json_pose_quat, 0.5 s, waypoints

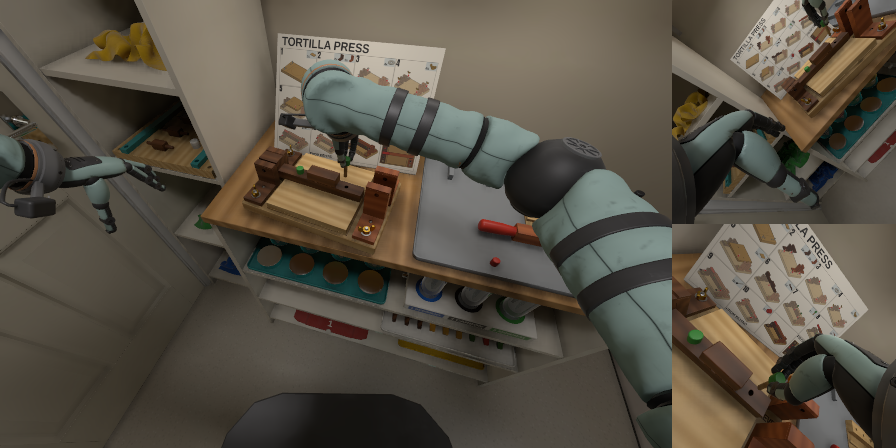R 591 -12 150, 0 0 -100, 93 -38 0, 10, tips 13 27 104, 20 49 105, 6 51 105. L 433 338 179, 1 0 -100, -93 36 -1, 81, tips 13 10 103, 20 -88 105, 5 -90 105. Base. Camera 141 3 508, 61 1 -79, 1 -100 0
{"right": {"position": [0.591, -0.012, 0.150], "rotation": [0.001, 0.830, 0.557, -0.003], "gripper": 0.010, "thumb": [0.013, 0.027, 0.104], "index": [0.020, 0.049, 0.105], "middle": [0.006, 0.051, 0.105]}, "left": {"position": [0.433, 0.338, 0.179], "rotation": [0.003, -0.568, 0.823, -0.005], "gripper": 0.081, "thumb": [0.013, 0.010, 0.103], "index": [0.020, -0.088, 0.105], "middle": [0.005, -0.090, 0.105]}, "base": [0.000, 0.000, 0.000]}

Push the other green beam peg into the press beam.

{"right": {"position": [0.590, -0.015, 0.129], "rotation": [0.000, 0.830, 0.557, -0.003], "gripper": 0.000, "thumb": [0.014, 0.037, 0.101], "index": [0.019, 0.044, 0.103], "middle": [0.005, 0.044, 0.102]}, "left": {"thumb": [0.013, 0.010, 0.104], "index": [0.019, -0.089, 0.104], "middle": [0.005, -0.089, 0.105]}}
